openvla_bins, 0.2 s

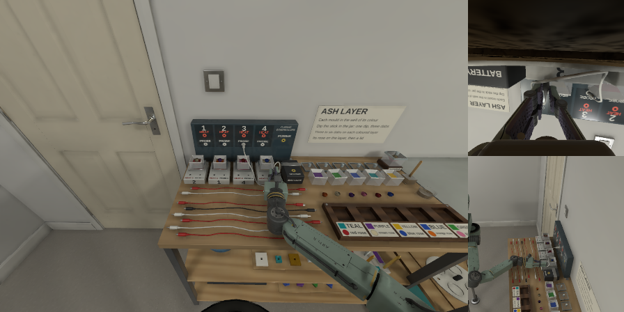R 177 73 721, 15 -53 83, -99 -6 15, 11. Base. Camera 1344, 0 -81 -59

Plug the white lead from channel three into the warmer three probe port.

128 128 128 128 128 128 44 128 128 128
